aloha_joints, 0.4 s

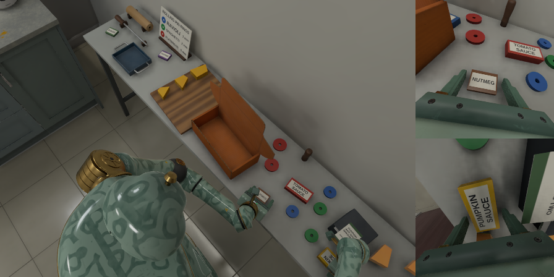R joints 52 41 -59 68 82 -99 -36, 514 -386 20, 0 -18 -98, 100 -1 0, 74. L joints 42 1 -84 76 16 -100 -56, 488 -16 16, 77 16 -62, 19 -98 -2, 79. Torso joints 396. Base. Camera 86 -180 1227, 29 37 -88, 78 -63 -1
[0.734, 0.018, -1.463, 1.321, 0.287, -1.743, -0.969, 0.72, 0.908, 0.712, -1.038, 1.183, 1.430, -1.732, -0.633, 0.67, 0.396, 0.000, 0.000, 0.000]

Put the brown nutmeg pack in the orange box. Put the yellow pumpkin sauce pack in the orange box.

[0.734, 0.022, -1.463, 1.325, 0.287, -1.743, -0.969, 0.51, 0.909, 0.714, -1.038, 1.188, 1.433, -1.737, -0.629, 0.44, 0.396, 0.000, 0.000, 0.000]
